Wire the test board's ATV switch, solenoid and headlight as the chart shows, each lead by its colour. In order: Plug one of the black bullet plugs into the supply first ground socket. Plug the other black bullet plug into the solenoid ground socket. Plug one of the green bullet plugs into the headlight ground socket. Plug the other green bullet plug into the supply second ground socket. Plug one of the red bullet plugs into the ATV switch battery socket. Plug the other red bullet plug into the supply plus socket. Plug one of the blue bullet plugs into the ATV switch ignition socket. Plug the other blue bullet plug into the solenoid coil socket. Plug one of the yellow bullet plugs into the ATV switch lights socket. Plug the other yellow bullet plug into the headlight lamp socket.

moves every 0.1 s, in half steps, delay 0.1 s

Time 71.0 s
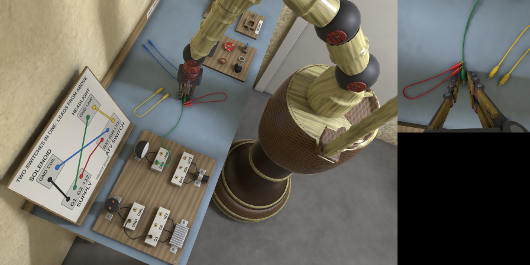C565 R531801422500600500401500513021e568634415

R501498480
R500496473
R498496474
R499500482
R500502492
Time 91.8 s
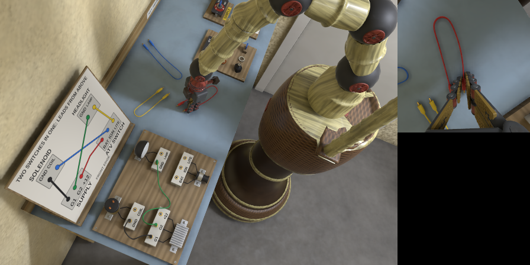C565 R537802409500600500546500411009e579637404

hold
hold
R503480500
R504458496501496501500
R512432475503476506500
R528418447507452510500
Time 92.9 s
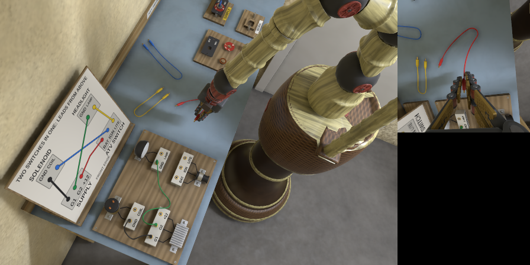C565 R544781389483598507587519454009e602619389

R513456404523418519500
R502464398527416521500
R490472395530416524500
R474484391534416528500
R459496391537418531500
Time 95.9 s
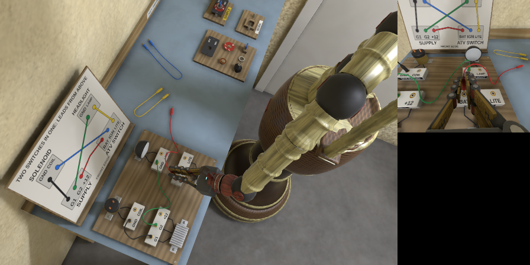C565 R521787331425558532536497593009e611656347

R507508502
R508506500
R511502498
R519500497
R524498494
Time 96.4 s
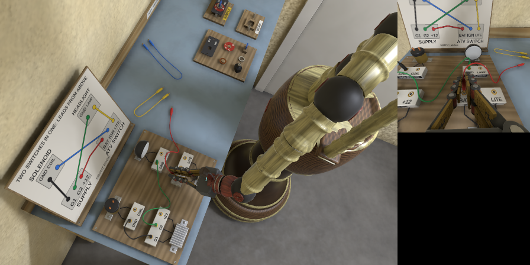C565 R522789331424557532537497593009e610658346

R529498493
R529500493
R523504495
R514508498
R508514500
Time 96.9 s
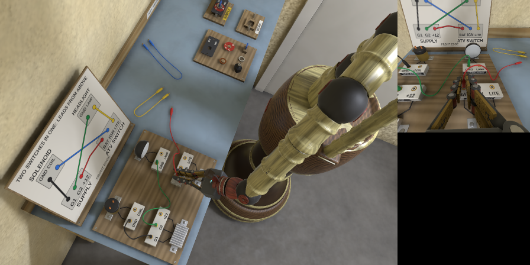C565 R526788330424556532536497593009e612657345

R507520502
R507524502
R508522503
R508524503
hold
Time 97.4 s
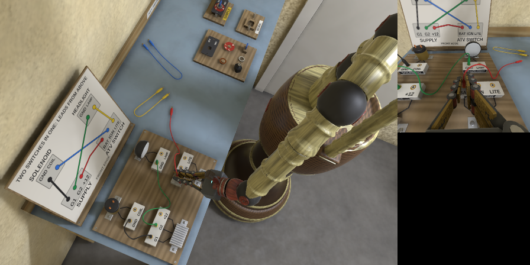C565 R526790330423556532537497593009e612659344

hold
hold
hold
hold
hold
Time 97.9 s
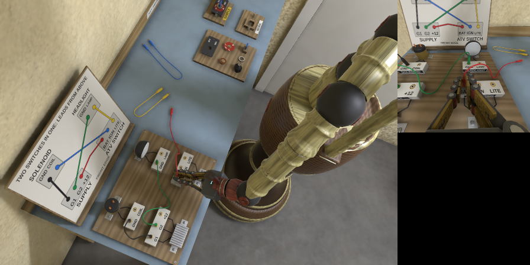C565 R526791330423556532537497593009e612660344

hold
hold
hold
hold
hold
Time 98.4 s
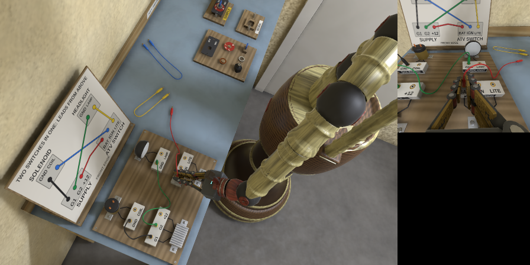C565 R526791330423556532537497593009e612660344

hold
hold
R504506502
R503498503499498496512
R503496503
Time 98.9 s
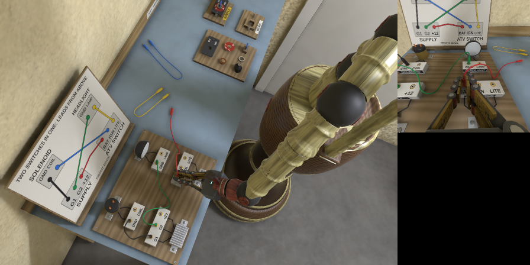C565 R526791330424556532537497593009e612660344

hold
R504496502499500499500
hold
hold
hold
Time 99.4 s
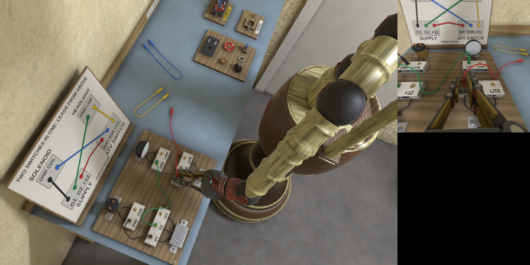C565 R526791329424557531536497593020e612658345

hold
R504494502
R516484496
R532470490
R553450478
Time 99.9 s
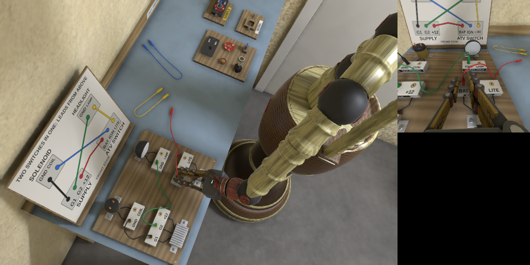C565 R529788329424557531536497593021e614656345

R571434473
R576416471497500494500
R572404472496502487500
R562390476491502478500
R552386485483506472500
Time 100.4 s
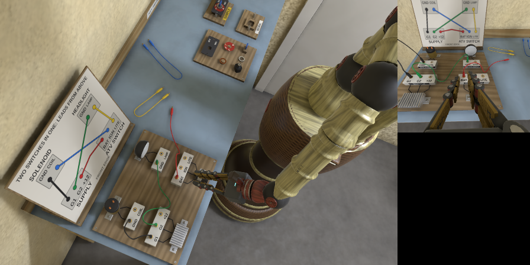C565 R544771322427562530536497593021e625641347

R532396511463522469500e534396591
R513420537443540468500
R490452558432556473500
R476478565433568480500
R470494565443578488500
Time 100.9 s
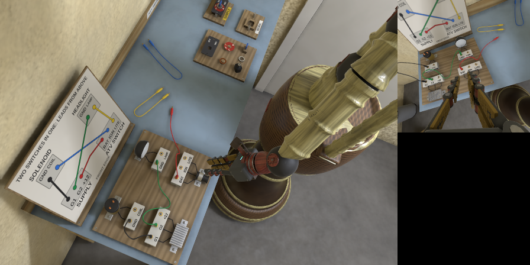C565 R549752329451586514562523575021e634617369

R470496562449584492500
R476498563458586495500
R477496564462588497500
R477496564463590498500
R476496563466592499500
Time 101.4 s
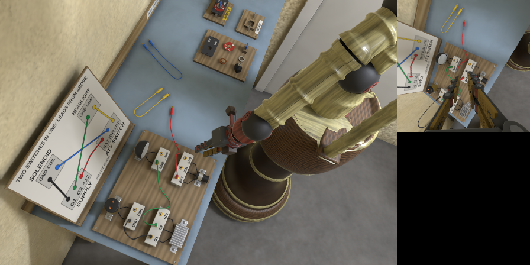C565 R541752345464593507593536501021e631614378

R475496561470592500500
R475496558472592502500
R478496558473592503500
R478496558473592503500
R478498558474592505500
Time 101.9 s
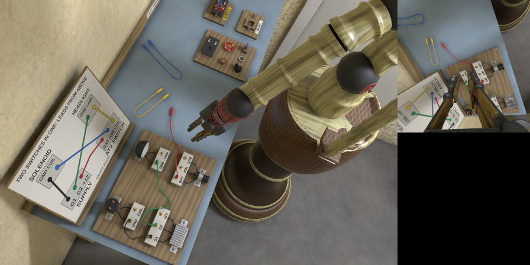C565 R534752360469595508561526425021e629616383

R478500558477594505500
R476504557477594505500
R476510557477594505500
R478518558476594503500
R478524558476594503500
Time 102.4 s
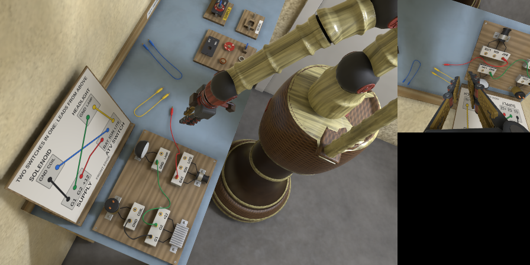C565 R528754375474596511485507401021e624619386

R478532558477594502500
R480544559480594499500
R479558557480594496500
R479572557479594495500
R479590554482588492500
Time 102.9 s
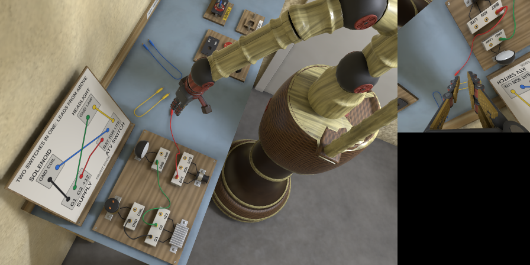C565 R522766389484598509417492445021e612626390

R482600549482580489500
R487602539486564488500
R492592529489548488500
R498566518492530491500
R501540510496518496500
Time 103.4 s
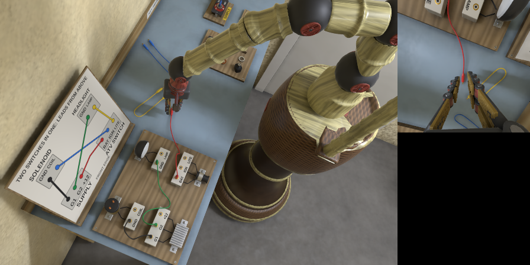C565 R517791399499600501400499501021e592643396

R501514504
hold
hold
hold
hold
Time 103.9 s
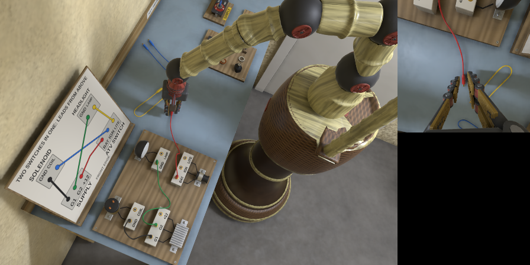C565 R517794400500600500400500506021e588647397

hold
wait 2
R504496502
hold
hold
R504510502
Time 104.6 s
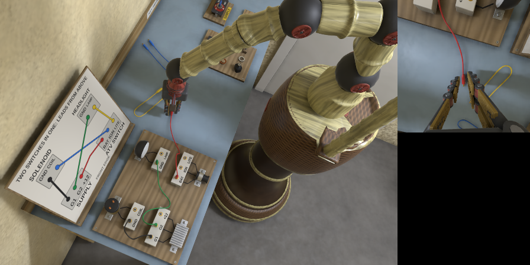C565 R517794400500600500400500506021e588647397

R506522500
R507532502499500499500
R504530502
R503524500499500501500
R503516500
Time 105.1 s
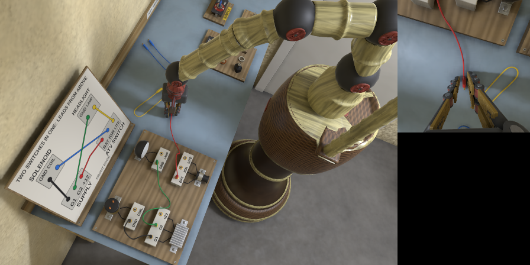C565 R517800400501600500400501506021e586651398

hold
R506504500500500500490
R504504502500500500490
R504504502499500499490
Re508520500
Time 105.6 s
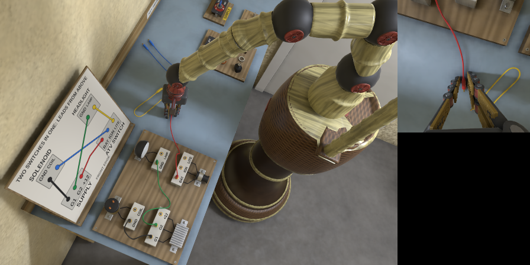C565 R517802400500600500400500506020e585652398

R506504500500500500491
R511502500500500500487
R511502500
hold
hold
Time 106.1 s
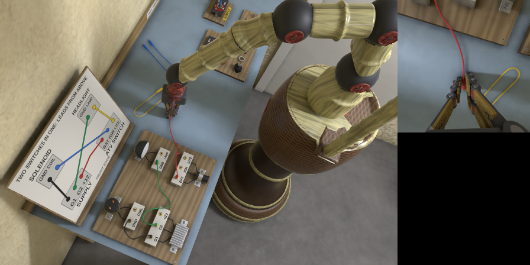C565 R517802400499600500400499505009e586653398

hold
hold
hold
R508482500e504500502
R507460499500494500500e514486498
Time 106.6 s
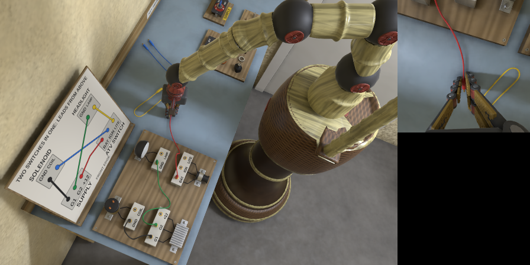C565 R517802400499600500400499505009e586653398

R502426487504470504500
R500408476507444507500
R499406463511422512500
R500416459514412512500
R499428455517406509500
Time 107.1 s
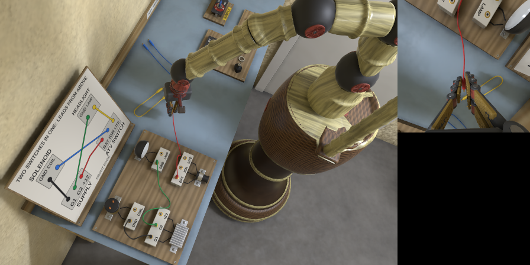C565 R517786396494600503404495472009e596642394

R498434453518406508500e539466475
R496438452518406508500e539474478
R499442449521408508500
R502448446524408508500
R502454443525408507500
